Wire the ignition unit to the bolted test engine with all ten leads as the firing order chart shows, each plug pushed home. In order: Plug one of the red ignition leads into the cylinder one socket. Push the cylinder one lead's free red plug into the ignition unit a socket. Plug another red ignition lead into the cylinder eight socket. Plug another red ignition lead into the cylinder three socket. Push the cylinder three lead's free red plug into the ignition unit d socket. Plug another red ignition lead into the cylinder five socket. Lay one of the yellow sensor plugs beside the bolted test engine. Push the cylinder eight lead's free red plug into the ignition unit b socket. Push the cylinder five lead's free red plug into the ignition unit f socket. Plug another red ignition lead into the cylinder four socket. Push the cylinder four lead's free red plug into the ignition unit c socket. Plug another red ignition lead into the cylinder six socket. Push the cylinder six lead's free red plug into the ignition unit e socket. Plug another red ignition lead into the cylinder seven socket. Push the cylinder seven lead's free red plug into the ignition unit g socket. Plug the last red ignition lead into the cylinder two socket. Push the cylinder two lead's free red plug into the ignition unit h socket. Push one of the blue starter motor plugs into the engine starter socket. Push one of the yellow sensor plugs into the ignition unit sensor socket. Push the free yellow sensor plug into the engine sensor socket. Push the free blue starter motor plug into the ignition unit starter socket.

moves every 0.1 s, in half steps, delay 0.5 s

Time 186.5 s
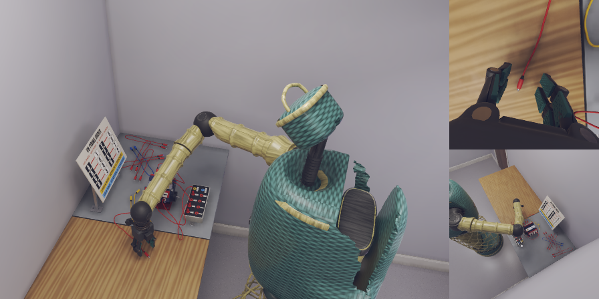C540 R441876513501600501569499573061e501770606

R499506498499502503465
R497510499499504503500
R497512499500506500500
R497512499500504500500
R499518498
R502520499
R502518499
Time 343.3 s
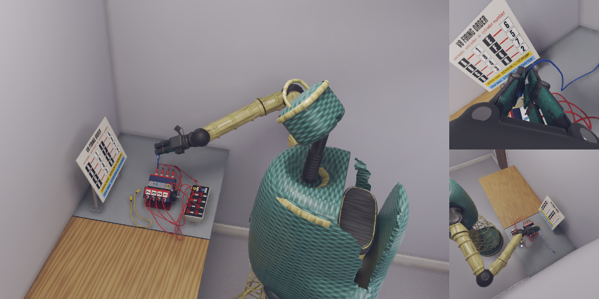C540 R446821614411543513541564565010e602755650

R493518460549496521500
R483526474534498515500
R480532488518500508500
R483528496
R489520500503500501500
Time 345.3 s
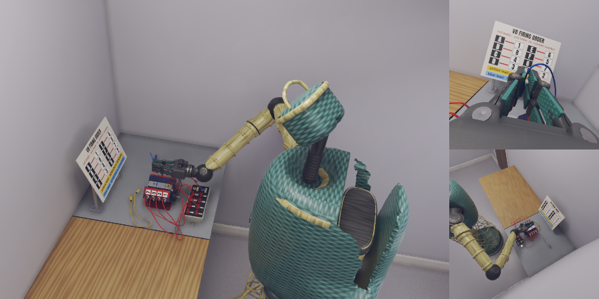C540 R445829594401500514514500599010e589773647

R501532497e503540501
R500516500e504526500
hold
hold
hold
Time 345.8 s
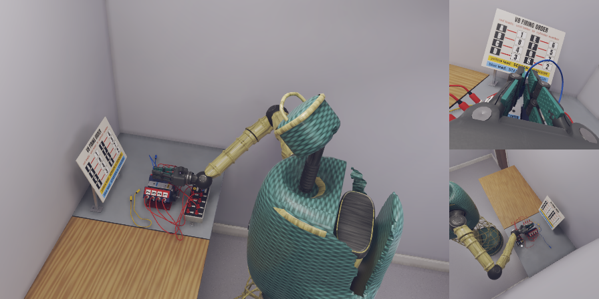C540 R445842594401500514514500599010e588785647

R499502498
hold
R499504498
R499506498
R499508498
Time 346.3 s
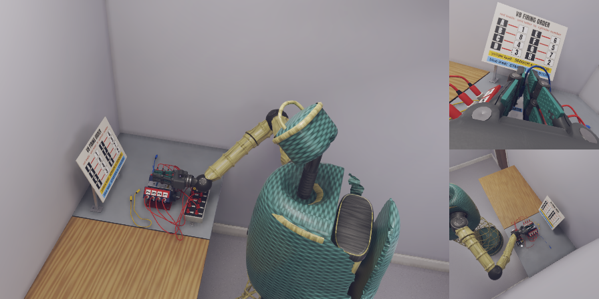C540 R445845594401500514514500599010e589789647

R499508498
R499508498
R497510499
R497510499
R499510498500502500500
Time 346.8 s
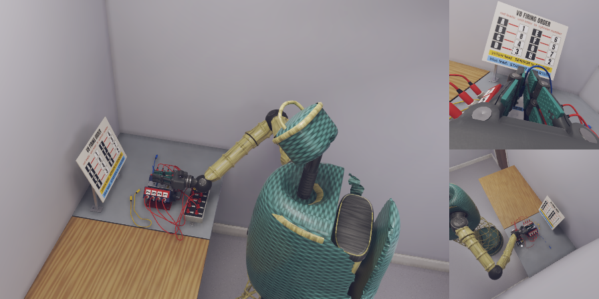C540 R445846594401500514514500599010e588789647

R501510497
R499512498
R499514498
R499516498
R499518498
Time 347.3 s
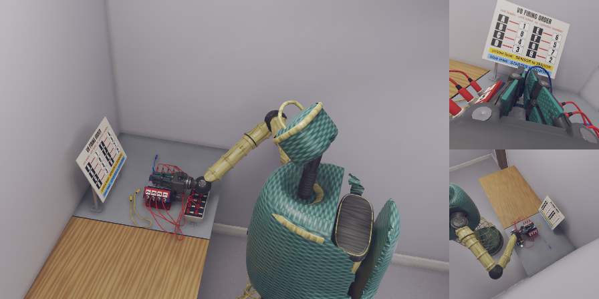C540 R444849594401500514514500599010e587790647

R499520498
R499522498
R499520498
R498500501499500498500
hold
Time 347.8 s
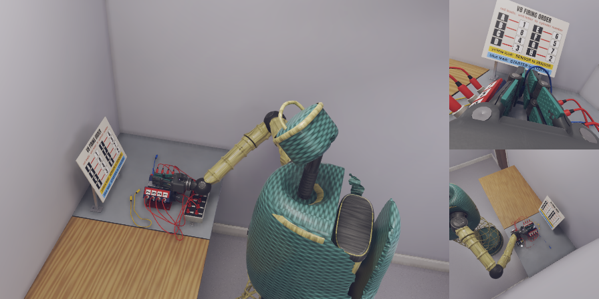C540 R444850594401499515515500599010e586791647

R500500500
R499500498
hold
hold
R499500498499498498510
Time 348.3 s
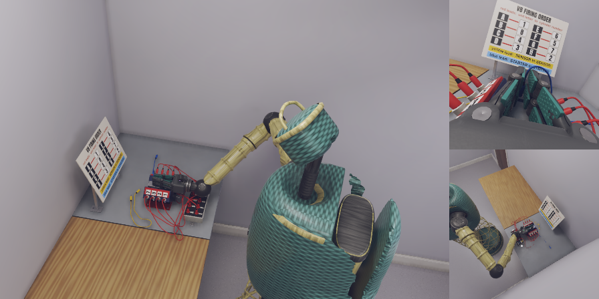C540 R444851594401499515515500599010e586791647

R499500498499498498507
hold
hold
hold
hold
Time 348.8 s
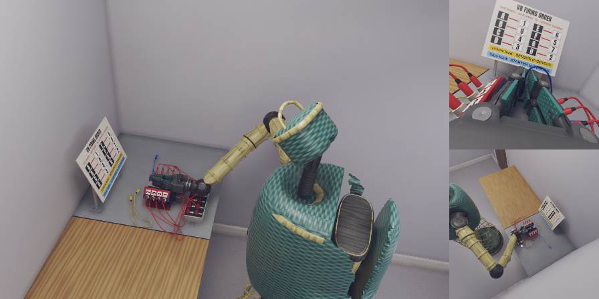C540 R444851594401500515515500599012e586791647

R506500498
R514496497
R525486497
R530470495504500499500
R530446495513500495500
R526424496522500489500
R514400497535498484500
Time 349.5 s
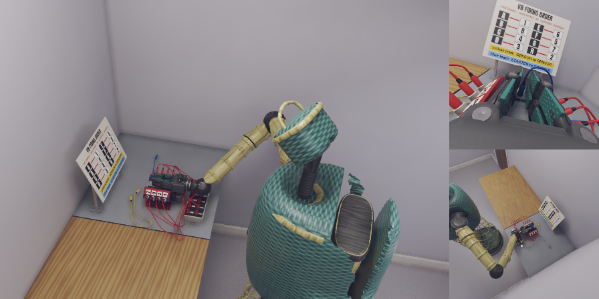C540 R445852594401500514514500599017e587791647

R503388497546496480503
R487396501548494475500
R475414503547494471506
R462438507545490467500e486452503
R448462510541488462500e462452502
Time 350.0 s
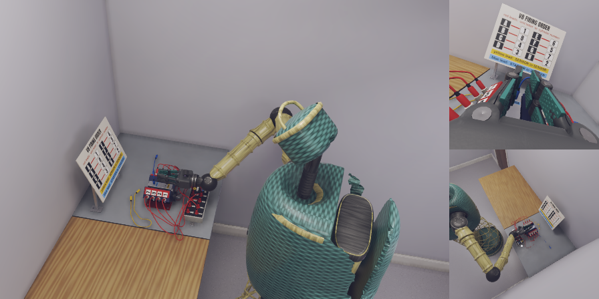C540 R452838593401504515514488598017e597780649

R438478512538486459508e441448502
R431490510537484457500
R425498512536482456508
R425506512533478453500
R427514512531474449500
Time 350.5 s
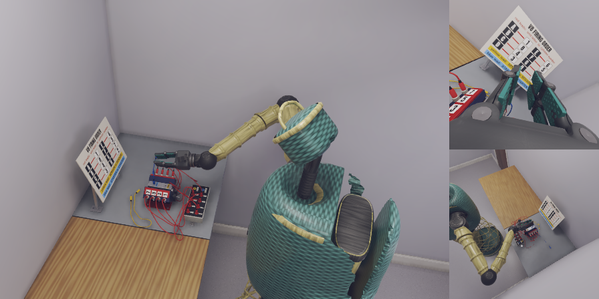C540 R446816594404524514498446584025e596765650

R433530511526476447506e384400462
R447556508517478446500e383416454
R467584504508484443505e384444451
R486606501501490442500e389478454
R496622500495494444505e392510457
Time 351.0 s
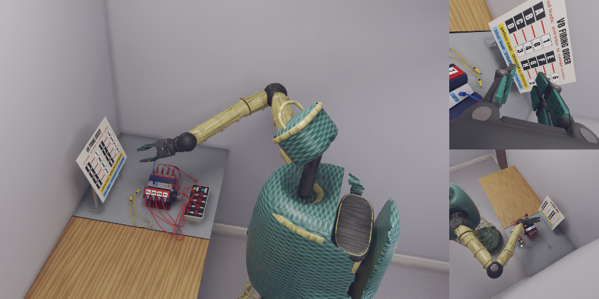C540 R427815598419557511459431560040e572744647

R499630498495496444500e395538458
R501626497494496447503e396554455
R501620497494496453500e405566456
R501606497496498463500
R501590497499498475500
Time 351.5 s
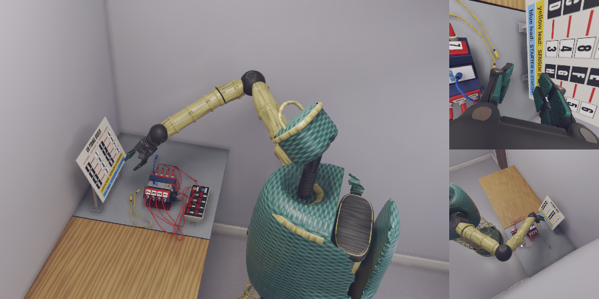C540 R417836600455589506421457544053e542734636

R499566498499498486500
R500540500
R500518500
R502506499
hold
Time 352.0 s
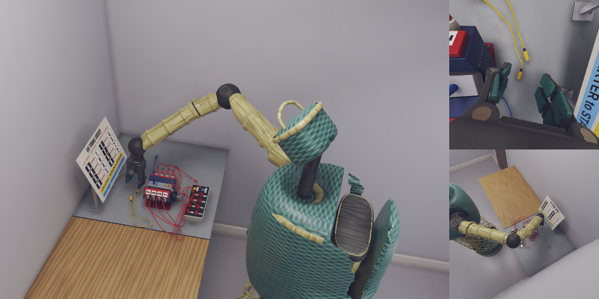C540 R417867600496600500410496542058e520750625

hold
hold
R500502500489500504485
R501504502476498510468
R505506507471496514500
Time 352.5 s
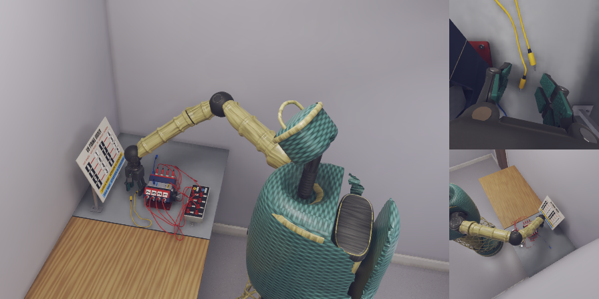C540 R417876600500600499409500542058e517754623

R503506507473496513500
R501504504482498509500
hold
R499498498
hold
